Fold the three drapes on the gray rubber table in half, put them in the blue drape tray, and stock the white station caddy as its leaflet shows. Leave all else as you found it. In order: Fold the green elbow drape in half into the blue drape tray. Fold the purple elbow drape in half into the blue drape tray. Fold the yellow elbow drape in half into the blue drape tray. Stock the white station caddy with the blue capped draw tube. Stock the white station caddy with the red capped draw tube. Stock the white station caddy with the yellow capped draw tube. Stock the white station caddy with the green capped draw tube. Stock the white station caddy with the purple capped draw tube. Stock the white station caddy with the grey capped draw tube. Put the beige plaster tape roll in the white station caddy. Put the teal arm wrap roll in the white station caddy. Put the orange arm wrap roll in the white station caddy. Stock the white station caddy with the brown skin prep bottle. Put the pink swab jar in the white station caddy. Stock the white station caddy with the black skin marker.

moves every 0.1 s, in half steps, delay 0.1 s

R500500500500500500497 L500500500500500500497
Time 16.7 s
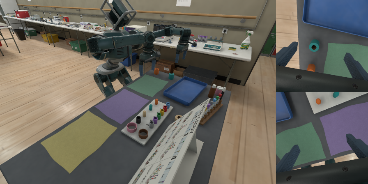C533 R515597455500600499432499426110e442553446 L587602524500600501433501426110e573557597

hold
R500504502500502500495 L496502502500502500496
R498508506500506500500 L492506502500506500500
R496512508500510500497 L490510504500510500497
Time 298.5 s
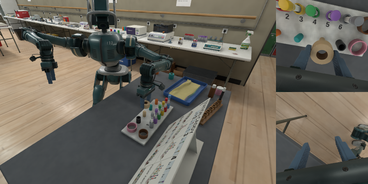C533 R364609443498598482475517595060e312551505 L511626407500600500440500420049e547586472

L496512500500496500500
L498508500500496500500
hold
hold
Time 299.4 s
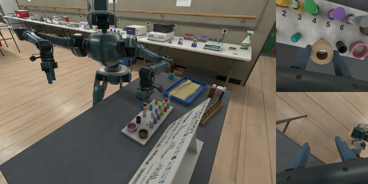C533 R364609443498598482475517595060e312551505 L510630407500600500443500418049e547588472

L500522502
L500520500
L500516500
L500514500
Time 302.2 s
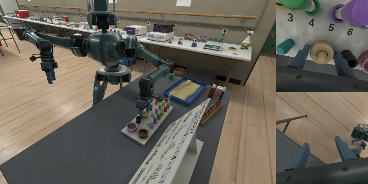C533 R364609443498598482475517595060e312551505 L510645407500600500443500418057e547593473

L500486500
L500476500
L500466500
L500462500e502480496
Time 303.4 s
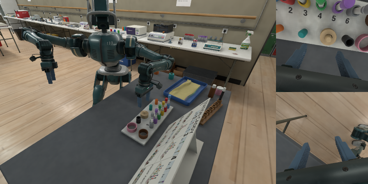C533 R364609443498598482475517595060e312551505 L509628413500600500438500421068e551587475

L495486526502508500500
L496492516
hold
hold
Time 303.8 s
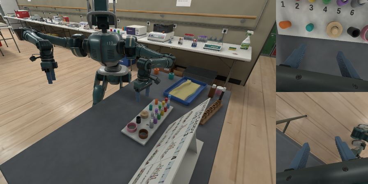C533 R364609443498598482475517595060e312551505 L507623420501600500433501426072e553586478

hold
B500500503
B501499511
B502497523
B503495535
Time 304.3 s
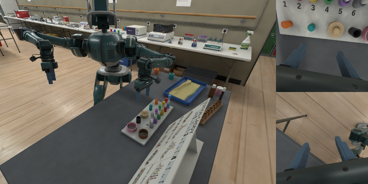C533 R365609442498598482473517595060e313551503 L509623421501600500434501425072e554586479

B503494545
B504493555
B505492563
B506491569
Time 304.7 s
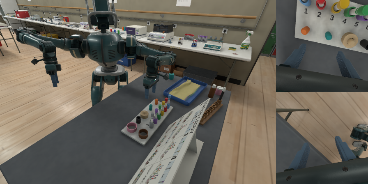C533 R377609432501598482461517591060e316551485 L522623431500600500445501417072e559586494

B506491572
B506490574
B506490575
B506491573
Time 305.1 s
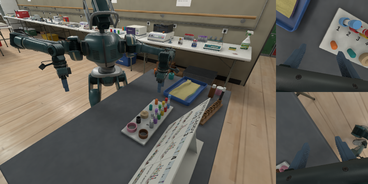C533 R399609419504598483442516580060e328551458 L540623450500600500465501406072e562586520

B506492569
B505492563
B504493556
B503494547
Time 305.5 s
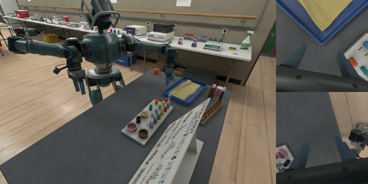C533 R422609411508598484426516565060e345551434 L554623472500600501485501401072e560586545

B503495537
B502497525
L500500500 B501498513
hold
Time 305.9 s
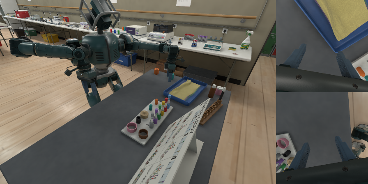C533 R436609410510598485419516556060e356551423 L559623485500600501497501400072e557586559

hold
hold
hold
L506500512500502500500
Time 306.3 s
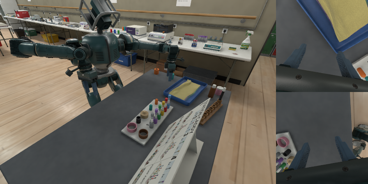C533 R436609410510598485419516556060e356551423 L559623486500600501498501400072e556586559

L511502526500504500500
L517504547500508500500
L524504563500510500500
L532506577498512500500
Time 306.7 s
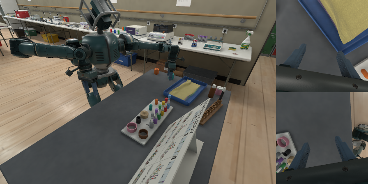C533 R436609410510598485419517556060e356551423 L562624492500600501494501400072e556585565

L533506585498514500500
L533508589500514500500
L533508585500514500500
L528508577500512500500
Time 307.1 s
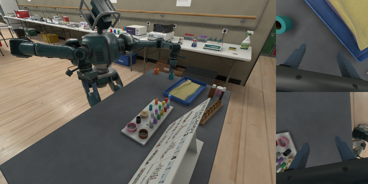C533 R436609410510598485419517556060e356551423 L569625510500600500485500401072e552582583

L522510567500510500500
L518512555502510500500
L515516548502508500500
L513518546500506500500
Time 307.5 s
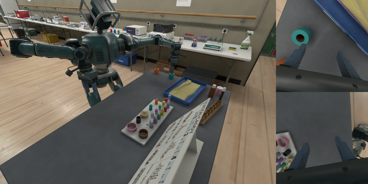C533 R436609410510598485419517556060e356551423 L574628525500600500476500403072e546577595

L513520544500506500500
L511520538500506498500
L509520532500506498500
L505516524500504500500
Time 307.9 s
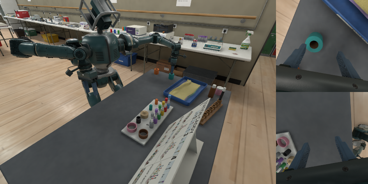C533 R436609410510598485419517556060e356551423 L577632535500600500471500404072e542574602

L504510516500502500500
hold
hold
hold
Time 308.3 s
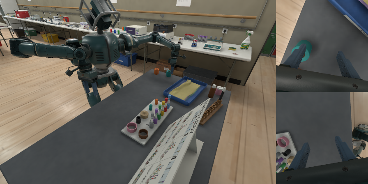C533 R436609410510598485419517556060e356551423 L578635538500600500469500405072e540572604

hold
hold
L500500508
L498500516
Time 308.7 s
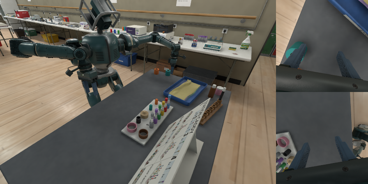C533 R436609410510598485419517556060e356551423 L578635538500600500469500405072e540572604

L493500528
L491500538500500500503
L489500546e471486529
L489500548
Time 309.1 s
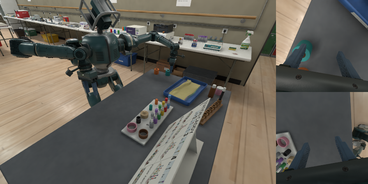C533 R436609410510598485419517556060e357551423 L577635544500600500469500405072e536569608

L491500546
L489500542
L493500532
L495500522
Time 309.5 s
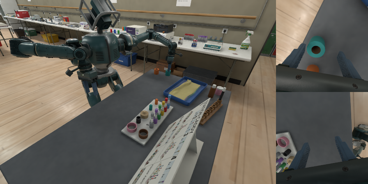C533 R436609410510598485419517556060e357551423 L574635554500600500469500405075e529566614

hold
hold
L500500500
hold
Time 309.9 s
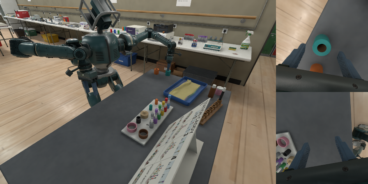C533 R436609410510598485419517556060e357551423 L574635557500600500469500405075e527565615

L500500500500500500497
L500506500500500500497
L500514500
L500524500
L500530500500500500497
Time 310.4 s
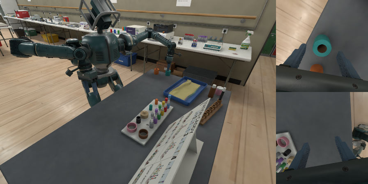C533 R436609410510598485419517556060e357551423 L574636557500600500469500405072e528565615

L500532500
L502532500500500500497
L500526500
L500516500
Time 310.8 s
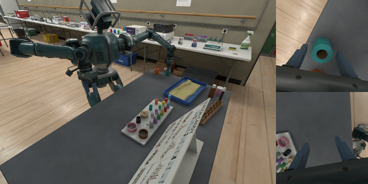C533 R436609410510598485419517556060e357551423 L574643557500600500469500405066e529565614

L500508500
hold
L500500500
hold
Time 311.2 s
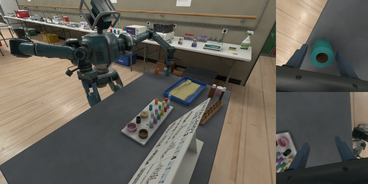C533 R436609410510598485419517556060e357551423 L574645557500600500469500405066e530566613

L500500500500500500497
hold
hold
L500500500500500500497
hold
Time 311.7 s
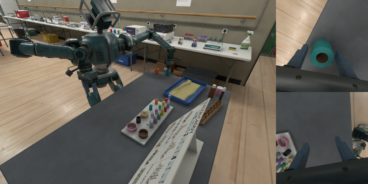C533 R436609410510598485419517556060e357551423 L574645557500600500469500405060e530566613

L500500500500500500497
hold
L500500500500500500497
hold
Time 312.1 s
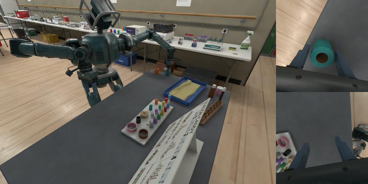C533 R436609410510598485419517556060e357551423 L574645557500600500469500405054e530566613

L500500500500500500497
hold
L500500500500500500497
hold
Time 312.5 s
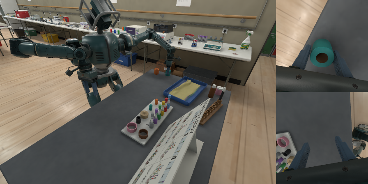C533 R436609410510598485419517556060e357551423 L574645557500600500469500405048e530566613

L500500500500500500497
hold
L500500500500500500497
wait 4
L500492500
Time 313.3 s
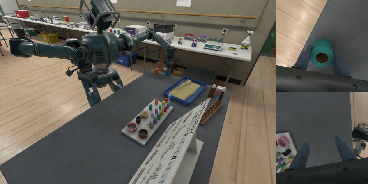C533 R436609410510598485419517556060e357551423 L574645557500600500469500405046e530566613

L500482498
L498472496
L496464494
L496464492
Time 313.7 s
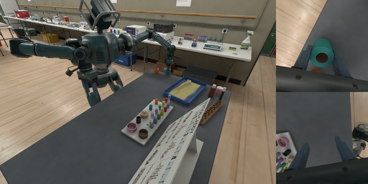C533 R436609410510598485419517556060e357551423 L574642557500600500469500405046e529565614

L498468490
L497472482
L493476474500502500500
L489480462
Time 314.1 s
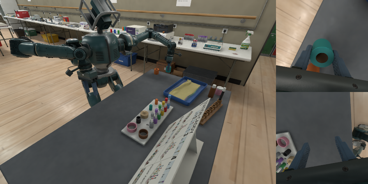C533 R436609410510598485419517556060e357551423 L573634553500600500469500405046e529565614

L485482452500502500500
L484482441500504500500
L482482433500504500500
L478482427500504502500
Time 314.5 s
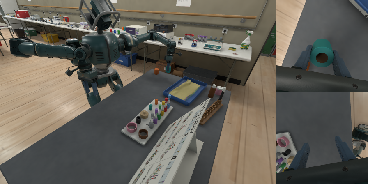C533 R436609410510598485419517556060e357551423 L569629542500600500466500406046e534568610

L474484423500506502500
L474488421500506500500
L474490419500504500500
L472492421500504500500
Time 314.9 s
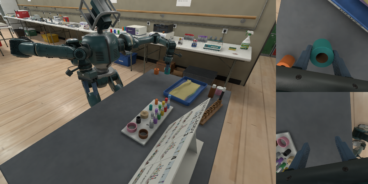C533 R436609410510598485419517556060e357551423 L565626527500600500463500407046e543574600

L472494423500504500500
L470496425500506500500
L466498425498506500500e526524431
L464500423498506500500e522520425
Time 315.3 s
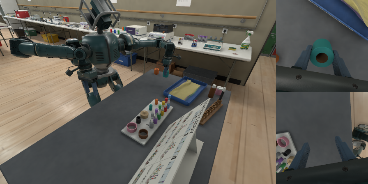C533 R436609410510598485419517556060e357551423 L557625508500600500459500409046e551582584

L460498419500506500500e521518415
L457500415500506500500e517516408
L455498413500506500500
L455498411500506502500
